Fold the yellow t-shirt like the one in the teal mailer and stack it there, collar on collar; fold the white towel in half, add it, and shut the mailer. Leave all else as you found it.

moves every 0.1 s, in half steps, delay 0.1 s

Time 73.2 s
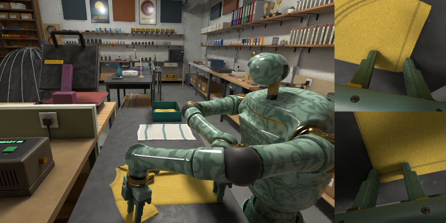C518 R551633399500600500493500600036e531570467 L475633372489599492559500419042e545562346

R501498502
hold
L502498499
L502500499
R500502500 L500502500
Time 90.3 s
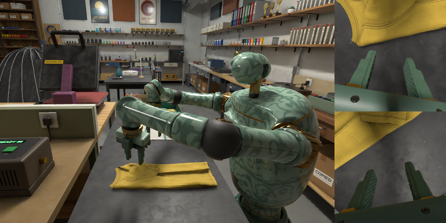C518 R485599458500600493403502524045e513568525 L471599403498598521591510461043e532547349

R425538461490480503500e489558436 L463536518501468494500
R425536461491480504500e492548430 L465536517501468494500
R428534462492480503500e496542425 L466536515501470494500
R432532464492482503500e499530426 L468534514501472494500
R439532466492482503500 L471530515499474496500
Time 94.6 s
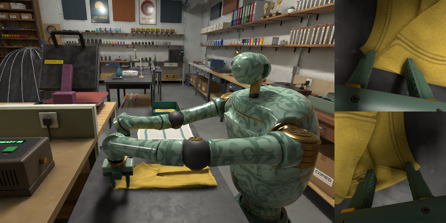C518 R453633440502598479400500492045e513590489 L456633411498598521600500508045e523570372

R504506499500500500496 L504506499500500500496
R504506499 L504506499
R506506501500500500494 L504506499500500500495
R507506500 L507506500
R506506501500500500496 L506506501500500500495
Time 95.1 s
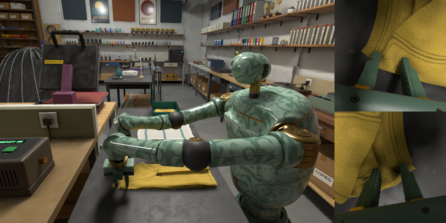C518 R454633440502598479400500492029e513591489 L457633411499598521600500507030e523570370

R506506501 L507506500
R506508501500502500495 L506506501500500500495
R507508502 L507506500
R507506502500500500495 L507506500500500500494
R507508502 L507506500
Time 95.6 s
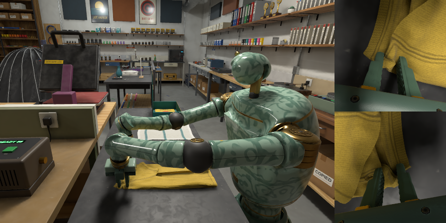C518 R456633440501598479400500493020e513592491 L458633411498598521600500507021e523570368

R506508501500500500494 L504506499500500500495
R507508500 L507506500
R507508502500500500494 L507508500499500498494
R507506502502500499494 L507508500499500498494
R507508502 L507506500
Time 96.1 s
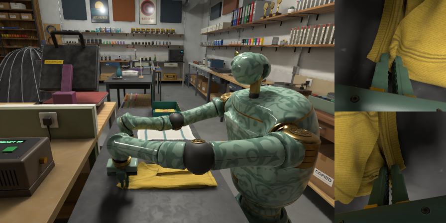C518 R457633440501598479400499492006e514594492 L460633411498598522600500507007e524569366

hold
R504508502500500500500 L502508499
R501508502500500500490
hold
hold
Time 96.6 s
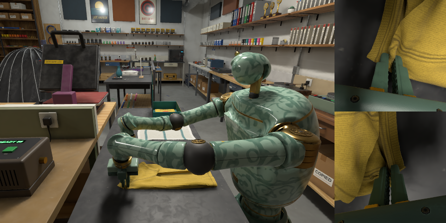C518 R458633440501598479400499492005e514594493 L460633411499598521600500507007e524569365

hold
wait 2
R507498502 L507498500
R512490503 L513490500500498500500
R517482502 L517480500
R520474503 L520474500
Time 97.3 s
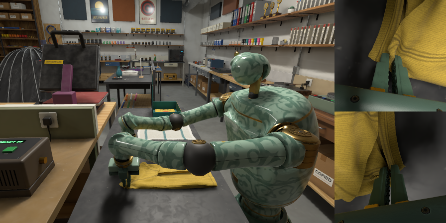C518 R459632440501598479400500492005e514595494 L462632411499598521600500508007e524568363

R520472503 L520472500
R520472503 L520472500
R524472502 L523470500
R527470502 L526468501498500501500
R527468502500500500500 L528468501
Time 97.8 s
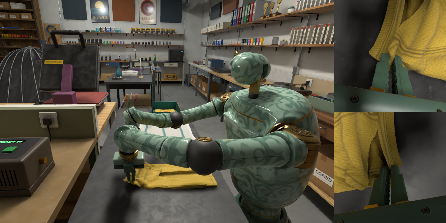C518 R465625440501598480400499492005e513594498 L467625411498598521600500508007e526563358

R530466503500502503500 L531466501499500506500
R532466503499500506500 L533466500499500506500
R534466502498500507500 L536466501500500507500
R534468502496500505500 L536468501499500506500
R535470503498500504500 L536468501499500506500
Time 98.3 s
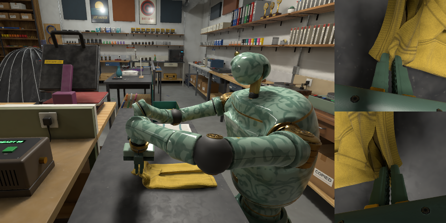C518 R472616441497598478400495493005e513592505 L475616412493598521600506508007e529557350

R535470503499500506500 L534470502501500504500
R534470502499500506500 L534472502501500504500
R534472502499500506500 L533474500499500506500
R532474503e501490514 L533474500
R530476503498500504500 L531476501500500503500
